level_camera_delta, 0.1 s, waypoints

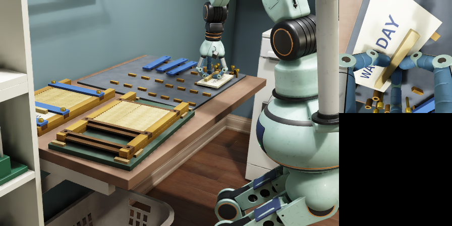R 178 524 1662, 1 100 0, -88 0 47, 13, tips 0 -17 132, 11 8 131, -11 8 131. Base. Camera 550, 2 38 93, 100 -4 0

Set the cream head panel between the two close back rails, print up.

R499483497500500500487t500503498i499497499m501498499 B500500500
